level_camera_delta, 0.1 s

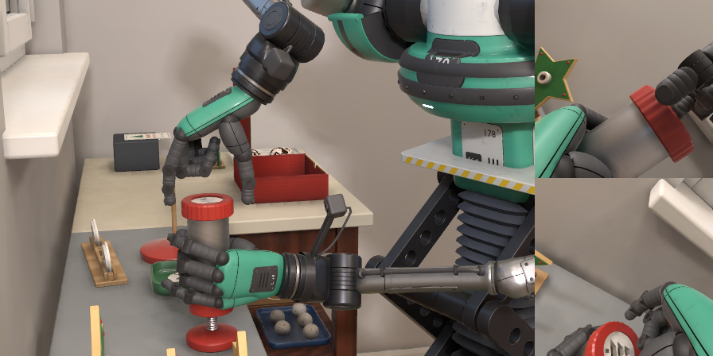R -76 256 971, 0 100 0, -100 0 -2, 55, tips 15 -1 124, 15 94 125, 6 44 74, -10 41 65, -21 40 59. L -118 326 990, -90 -18 40, 38 10 92, 4, tips 22 -26 126, 24 -56 122, 6 -36 102, -9 -34 99, -28 -75 110. Camera 453, 0 24 97, 100 1 0

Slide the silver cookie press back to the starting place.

R498473504500497500501t500500500i500500500m500500500r500499501l500499501 L500499500500500499496t499484497i498509497m501504493r501505493l500500500
